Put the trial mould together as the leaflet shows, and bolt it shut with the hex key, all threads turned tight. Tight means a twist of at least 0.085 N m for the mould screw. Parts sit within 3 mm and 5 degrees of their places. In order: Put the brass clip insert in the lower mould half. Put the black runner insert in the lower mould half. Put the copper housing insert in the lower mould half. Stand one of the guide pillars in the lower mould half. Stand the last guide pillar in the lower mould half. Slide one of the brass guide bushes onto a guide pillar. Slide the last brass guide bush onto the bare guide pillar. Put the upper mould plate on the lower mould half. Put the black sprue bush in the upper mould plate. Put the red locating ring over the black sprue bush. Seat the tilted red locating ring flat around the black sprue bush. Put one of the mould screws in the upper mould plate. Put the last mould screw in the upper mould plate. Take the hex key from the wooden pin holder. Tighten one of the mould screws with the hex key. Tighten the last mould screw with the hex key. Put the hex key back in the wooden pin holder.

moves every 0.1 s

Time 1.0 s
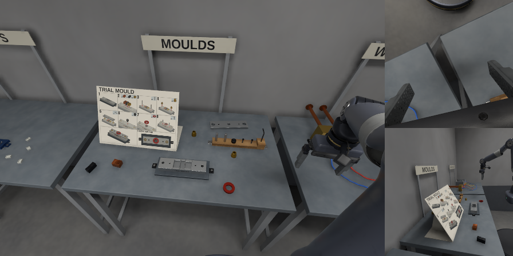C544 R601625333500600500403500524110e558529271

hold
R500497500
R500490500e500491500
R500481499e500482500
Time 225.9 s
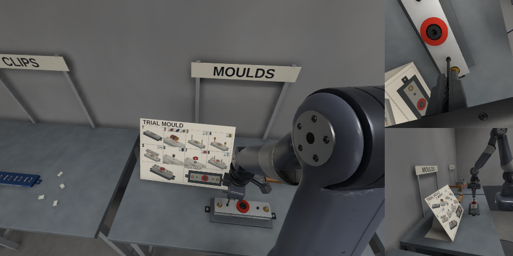C544 R536661328495600501487501401004e542531282

R500500500501440499500
R500500500500441500500
R500500500500444500500
R501503500500466500500
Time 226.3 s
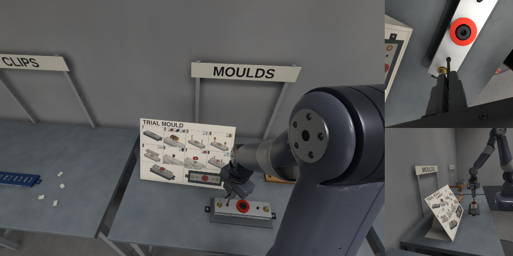C544 R536661329497600498567501426004e541532283

R501505499500492500500
R501503499500522500500
R501501499501546500500
R501500499500557500500
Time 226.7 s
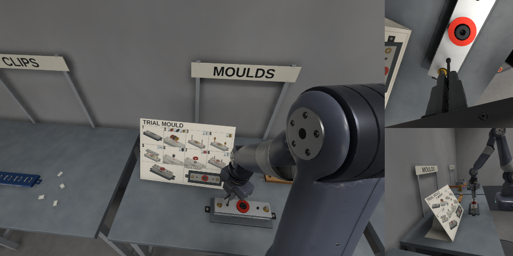C544 R536662329496600499548501412004e541532284

R501500499500559501500
R500500499500559500500
R500500499500559500500
R500500500500559500500
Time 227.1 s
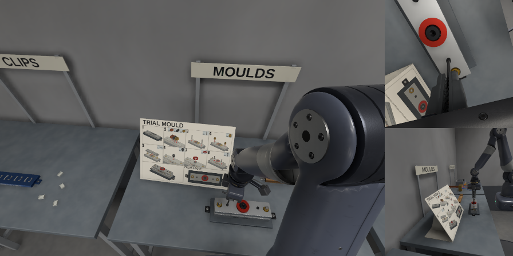C544 R536662328496600503463501407004e541532283

R501500500500560501500
R500500500500559501500
R500500500501559500500
R500500500501559500500
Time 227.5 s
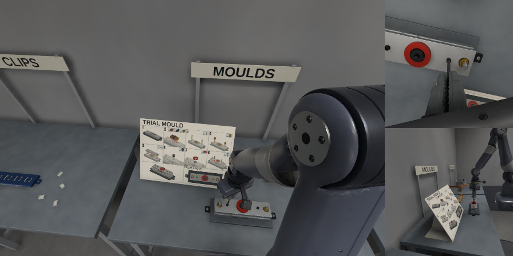C544 R535662328499600505405501470004e540531282

R500500500500559501500
R501500500500559501500
R500500500501559500500
R500500500501560500500
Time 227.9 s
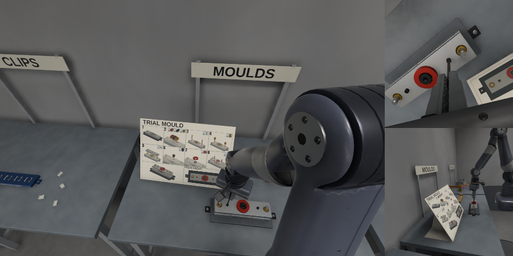C544 R535662328503600504417500555004e539532283

R501500500500559500500
R501500500500560501500
R501500500501560500500
R501500500501559500500
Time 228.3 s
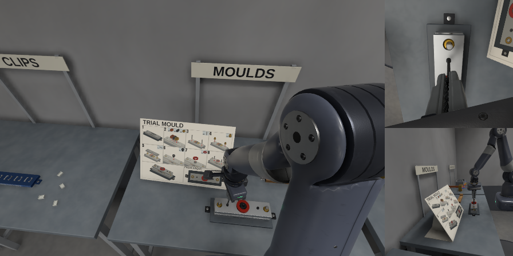C544 R535662329504600501490500600004e539532284

R501500500500559500500
R501500500500559500500
R501500500500559500500
R501500499500559500500
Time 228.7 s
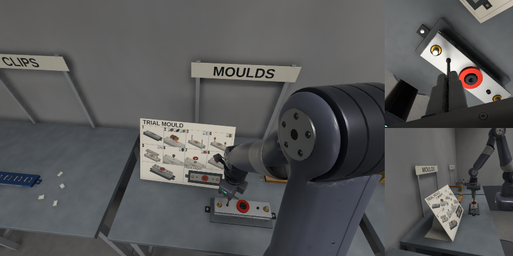C544 R535662329503600497571500571004e539533285

R501500499500555500500
R501500499500534500500
hold
R501500499500502500500
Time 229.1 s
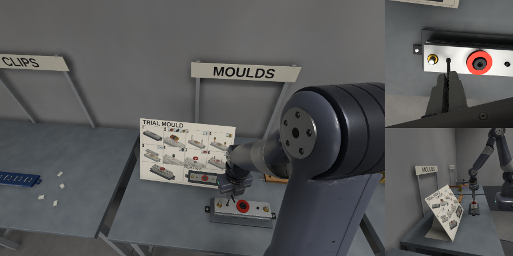C544 R535663329501600496597500526004e540533286

hold
R501499499
R500497500
R500494500500496499500
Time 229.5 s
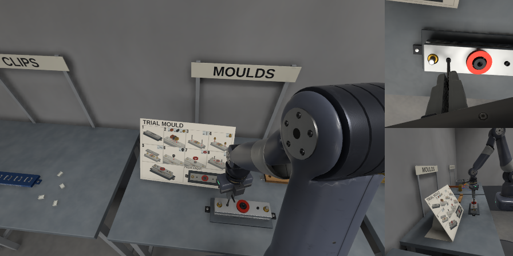C544 R535662329501600496597500526004e540533285

R500495499500475500500
R501498499500453500500
R501499499500444500500
R500499499500442500500
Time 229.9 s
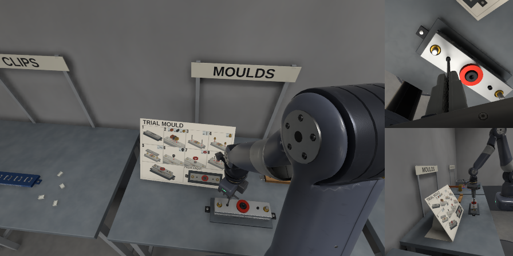C544 R535661329504600497559500581004e539532284

R500500499500441500500
R500500499500441500500
R501499499500440500500
R501499499500441500500
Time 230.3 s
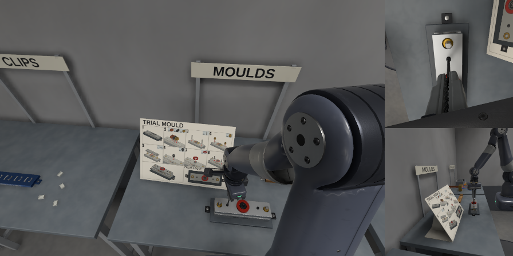C544 R535661328505600501475500597004e539531282

R501500499500441500500
R501500499500441500500
R501500500500442500500
R501500499500441500500
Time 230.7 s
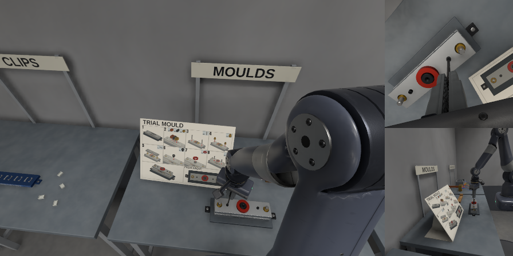C544 R535661328502600504409500542004e540531281

R501499499500440500500
R501499499501441500500
R501499500501441499500
R501500500500441499500
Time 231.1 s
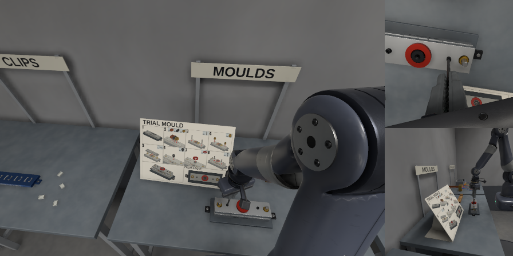C544 R536661328498600506410501457004e541531281

R501500500500441500500
R501500500500441500500
R501499500500441499500
R500499500500440499500
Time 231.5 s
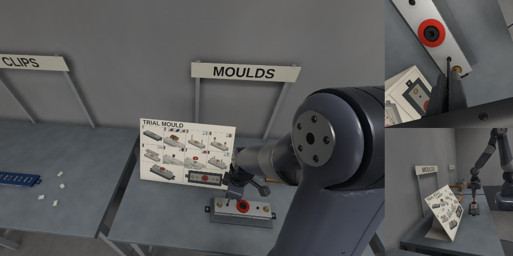C544 R536661329496600502477501403004e541531282

R500500499500440500500
R501500500500441500500
R501500500500440500500
R500500500500445500500
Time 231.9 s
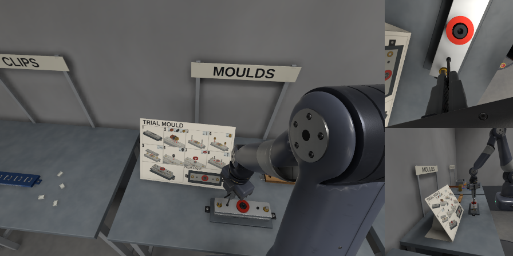C544 R536661329496600498560501420004e541532283

R500502499500465500500
R500504499500491500500
R501504499501521500500
R501502499500544500500
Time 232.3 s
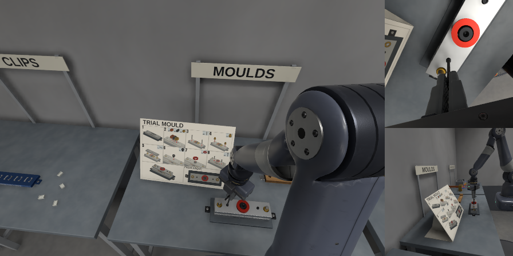C544 R536663329496600499558501418004e541532285

R501500499500553501500
R501500499500554500500
R501500499500554500500
R500500500500555500500
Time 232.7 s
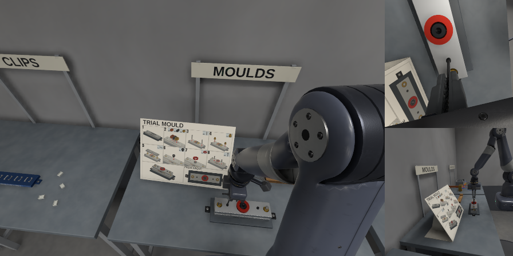C544 R536663328495600502480501402004e541532284

R500500500500555500500
R500500499500555500500
R501500499500556501500
R501500499500555501500
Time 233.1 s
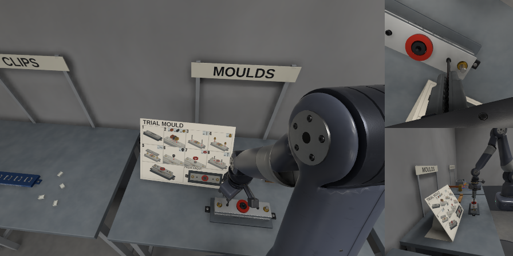C544 R536663328498600505415501447004e541531282

R500500500500555500500
R500500500500555500500
R500500500500555500500
R501500500501556501500
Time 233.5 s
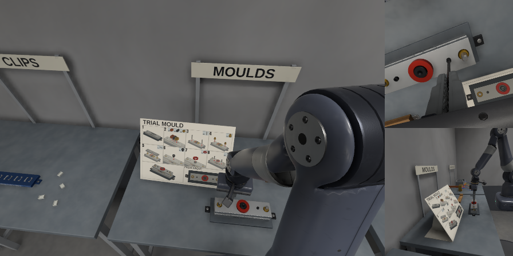C544 R535663328502600505404501527004e540531283

R501500500501554501500
R501500500500555500500
R500500500500555500500
R501500500501555500500
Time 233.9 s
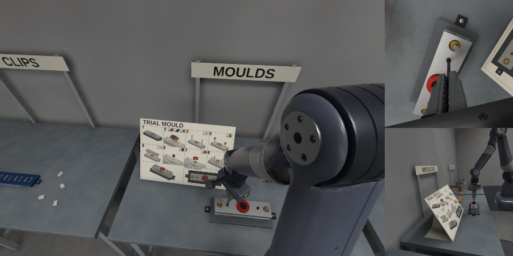C544 R535663328504600502454500589004e539532283

R501500500501555500500
R501500500500555500500
R501500500500555500500
R501500500500555500500
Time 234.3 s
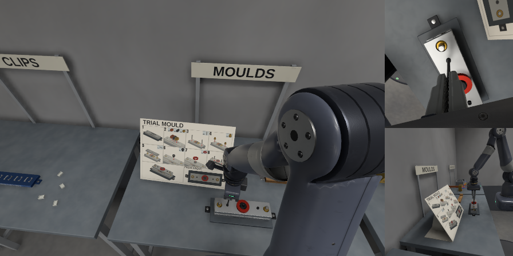C544 R535663329504600498534500594004e539532285

R501500500500555500500
R501500500500552500500
R501500499501533500500
hold
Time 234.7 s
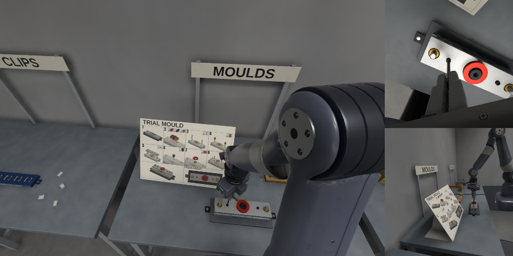C544 R535663329502600497580500560004e539533286

R501500500500502500500
hold
hold
R501497499
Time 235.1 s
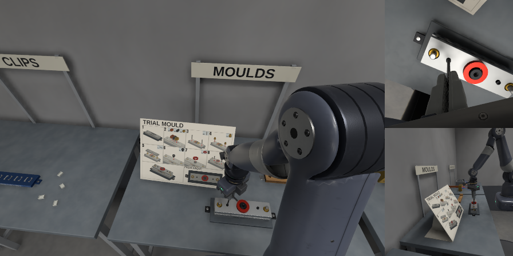C544 R535663329502600496580500559004e539533286

R501494499500497499500
R500493499500477499500
R500495499500455499500
R501500499500445500500
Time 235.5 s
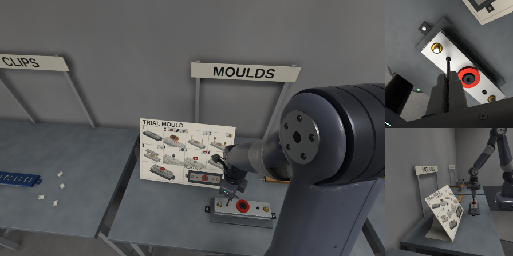C544 R535661329505600498547500588004e539532284

R501500499500442500500
R501499499500443500500
R500499499500443500500
R500500499500442500500
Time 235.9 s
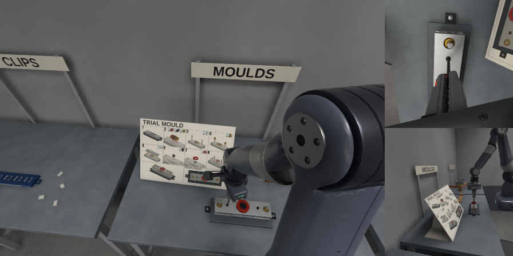C544 R535661328505600502464500593004e539531282

R501500499500443500500
R501500499500442500500
R501500499500446499500
R501502500500466499500
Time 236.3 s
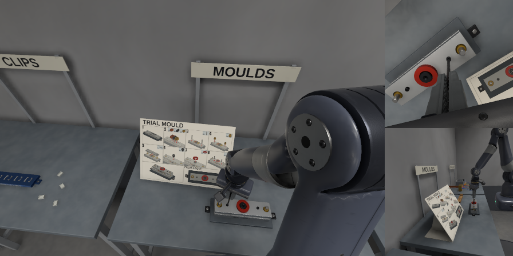C544 R535661328503600505408500539004e540531281

R501505500500490500500
R500504500500514500500
R501502500500531500500
R500501499500538500500
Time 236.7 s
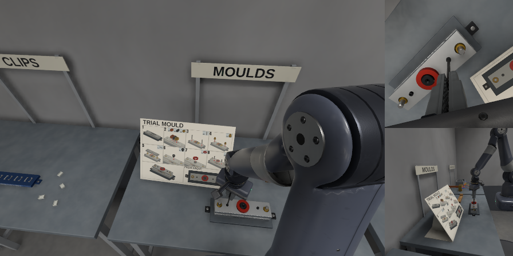C544 R535663329504600504421500561004e539532283

R500501499500537500500
R500501499500525501500
hold
hold
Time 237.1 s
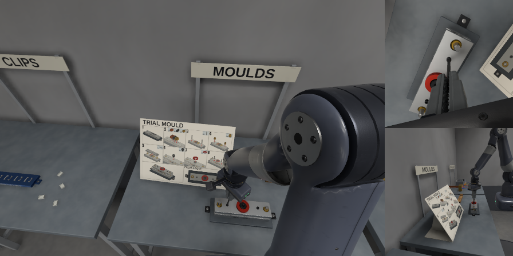C544 R535663328505600503440500580005e539532283

R500501500500488501500
R500501500500476500500
R501501499501482500500
R501500499500493500500
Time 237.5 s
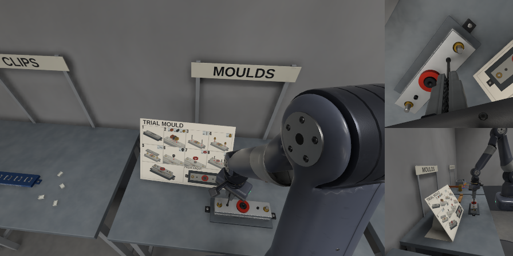C544 R535663328504600505423500564004e539532283

hold
hold
R501495499
R501490499500498500500
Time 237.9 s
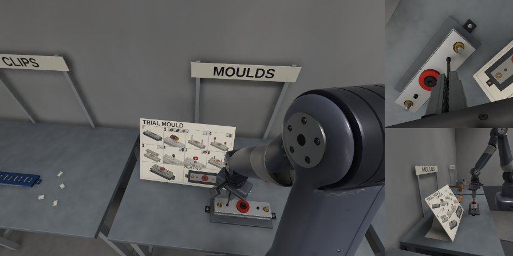C544 R535661328504600504422500563004e539531282

R503486499500487500500
R507484499499475500500
R515484498499462500500
R523485497499453500500
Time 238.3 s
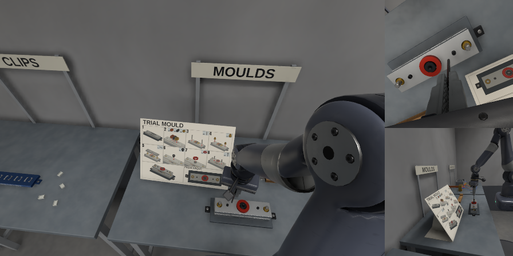C544 R540655328502600504403501524004e542529276

R528488497499450500500
R530492497499448500500
R531496497499447500500
R532499496500447500500
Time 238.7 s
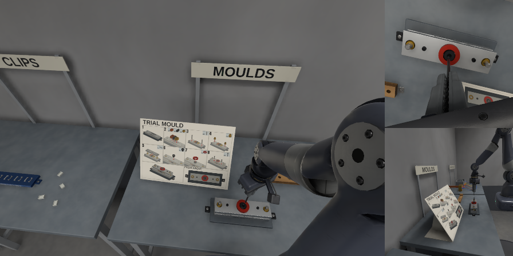C544 R553652327498600503414500450004e546528272

R531501496501449500500
R529504497501450500500
R524506498501457500500
R516506498501470500500
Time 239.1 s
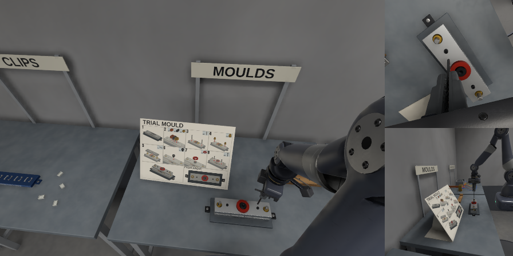C544 R564654325495600503463501407004e551529274

R509504498500482500500
R504503499500490500500
R501502500500495500500
hold
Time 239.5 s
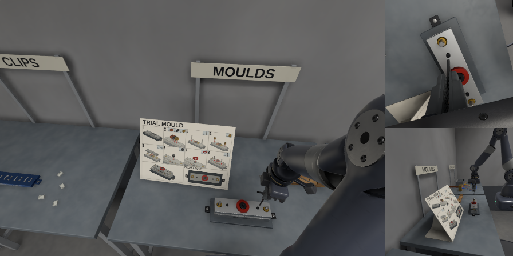C544 R565655325495600502476501403004e552529276

hold
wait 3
R500506499501504500500
R500511499501508500500
R500512499500508500500
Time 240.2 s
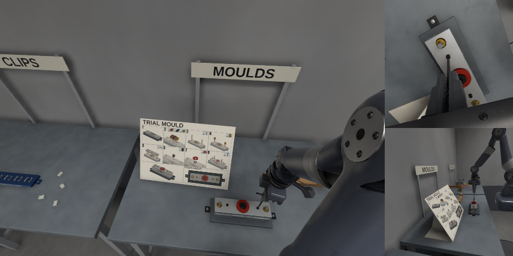C544 R565658325495600503469501405004e553530278

R500509500500506500500
R500506500500504500500
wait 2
R500500499
hold
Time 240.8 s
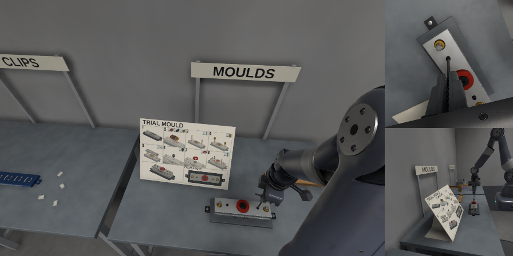C544 R565661325495600503464501407004e554531280

hold
hold
R501500500
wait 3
R500500500
R500502500
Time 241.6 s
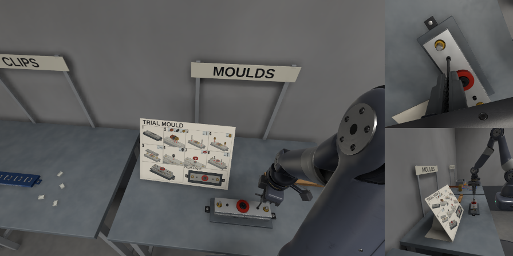C544 R565661325495600503464501407004e554531281

R500504500
R501505499500503500500
R501503499500518500500
R500501499500535500500
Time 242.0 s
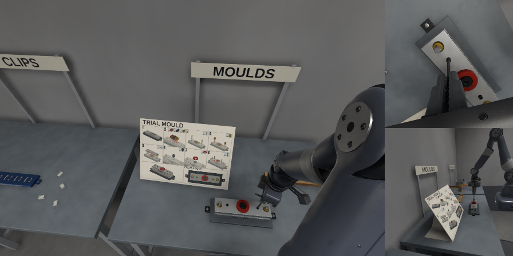C544 R565663325496600504448501415004e554532282

R500500499500542500500
R500500499500541500500
R501500499500526500500
R500500499500511500500
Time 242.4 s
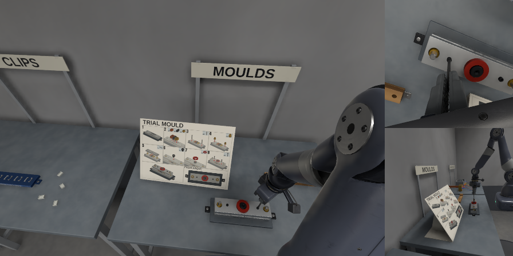C544 R565663325499600506416502446005e554531281

R500500499
R500500499499501501500
hold
hold
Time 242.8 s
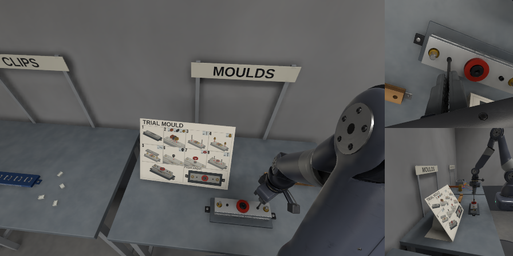C544 R565663325498600506415502447005e554531281

R500500499499487500500
R500500499499475500500
R500500500500481501500
hold
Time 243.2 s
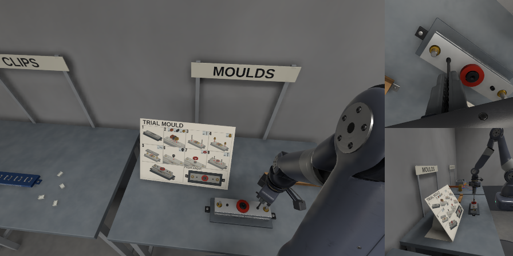C544 R565663325497600505431501428004e554532282

hold
hold
R500496500
R501491500
R506484502500503500500
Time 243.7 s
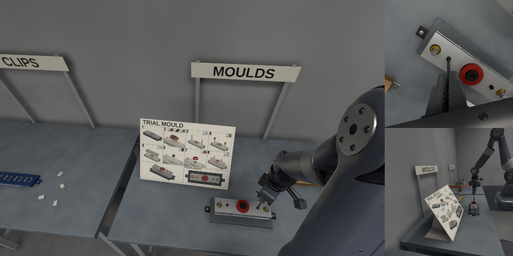C544 R565661325497600505431501428004e554531280

R513481505500506500500
R527481511500510500500
R540485516500513500500
R548490520500514500500
